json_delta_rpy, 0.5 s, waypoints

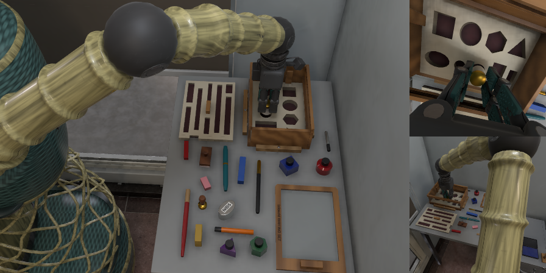R 738 95 67, 0 0 -100, -6 -100 0, 27. Camera 591 -820 1074, -2 62 -78, 100 1 -1

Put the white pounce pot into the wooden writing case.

{"arm": {"position": {"x": -0.3, "y": -0.1, "z": -20.3}, "grip": 0.00}}
